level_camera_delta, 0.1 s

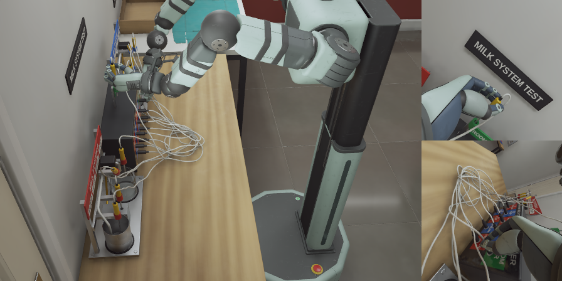R -213 939 1223, -32 95 -2, 7 0 -100, 0, tips 16 33 105, 14 45 105, 6 37 58, -9 32 49. L -284 730 1097, -59 0 81, 80 -10 59, 11, tips 13 -26 105, 20 -48 106, 5 -51 106, -9 -34 55. Base. Camera 1039, 1 68 73, 100 -1 0

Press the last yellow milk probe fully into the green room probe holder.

R488500501500501502500t498518493i502489496m500500501r500500500 L497502500500500500489t503473489i497513495m499514494r500500498 B500500500
